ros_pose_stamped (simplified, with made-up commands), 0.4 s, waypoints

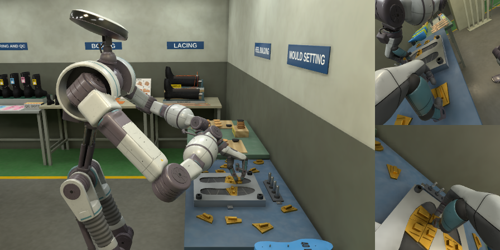R 671 32 880, 10 -20 -98, 99 -9 12, 0, tips 21 44 153, 24 71 155, 9 56 78. L 493 245 847, 0 1 -100, -27 96 1, 26, tips 24 -26 134, 25 -90 135, 9 -55 93. Base. Camera 439 -1426 1547, -2 97 -26, 100 1 -1
right_pose: {position: {x: 0.6709, y: 0.0323, z: 0.8797}, orientation: {x: 0.737, y: 0.666, z: -0.031, w: 0.107}}
right_gripper: {position: 0.0000}
right_thumb: {thumb_x: 0.0215, thumb_y: 0.0444, thumb_z: 0.1532}
right_index: {index_x: 0.0241, index_y: 0.0713, index_z: 0.1551}
right_middle: {middle_x: 0.0087, middle_y: 0.0562, middle_z: 0.0782}
left_pose: {position: {x: 0.4927, y: 0.2448, z: 0.8471}, orientation: {x: -0.138, y: 0.990, z: 0.004, w: 0.002}}
left_gripper: {position: 0.0260}
left_thumb: {thumb_x: 0.0241, thumb_y: -0.0261, thumb_z: 0.1336}
left_index: {index_x: 0.0246, index_y: -0.0904, index_z: 0.1353}
left_middle: {middle_x: 0.0089, middle_y: -0.0547, middle_z: 0.0925}
base: {forward: 0.0000, left: 0.0000, turn_left: 0.000}

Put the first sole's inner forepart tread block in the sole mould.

right_pose: {position: {x: 0.6654, y: 0.0386, z: 0.8792}, orientation: {x: 0.738, y: 0.666, z: -0.026, w: 0.102}}
right_thumb: {thumb_x: 0.0231, thumb_y: 0.0569, thumb_z: 0.1492}
right_index: {index_x: 0.0262, index_y: 0.0584, index_z: 0.1510}
right_middle: {middle_x: 0.0087, middle_y: 0.0562, middle_z: 0.0781}
left_pose: {position: {x: 0.4926, y: 0.2448, z: 0.8471}, orientation: {x: -0.138, y: 0.990, z: 0.004, w: 0.002}}
left_gripper: {position: 0.0261}
left_thumb: {thumb_x: 0.0242, thumb_y: -0.0262, thumb_z: 0.1336}
left_index: {index_x: 0.0247, index_y: -0.0901, index_z: 0.1353}
left_middle: {middle_x: 0.0089, middle_y: -0.0548, middle_z: 0.0925}
base: {forward: -0.0001, left: 0.0001, turn_left: 0.000}
